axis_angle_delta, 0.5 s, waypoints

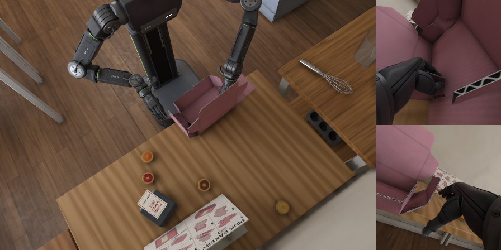R 429 -203 846, 62 20 -76, 78 -16 60, 81, tips 13 -11 103, 18 89 104, 3 89 105, -10 90 102, -23 87 86. L 532 90 794, 15 0 -99, -46 89 -6, 0, tips 13 -33 103, 17 -42 104, 2 -42 103, -10 -41 101, -23 -42 91. Base. Camera 1045 -317 2122, -35 13 -93, 53 84 -9

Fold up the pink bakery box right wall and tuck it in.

right position: 0.7 0.8 -0.1; rotation: 0.08 -0.39 0.92 2.3; thumb: 0.0 0.0 0.0; middle: 0.0 0.0 0.0; little: 0.0 0.2 0.0
left position: 0.1 0.3 -1.5; rotation: 0.82 0.54 0.18 0.8; thumb: 0.6 -3.4 -2.3; index: -0.2 1.9 -1.1; middle: 0.2 0.8 -0.5; ring: 0.0 0.2 -0.1; little: 0.0 -0.1 0.0
base: 0.0 0.0 0.0
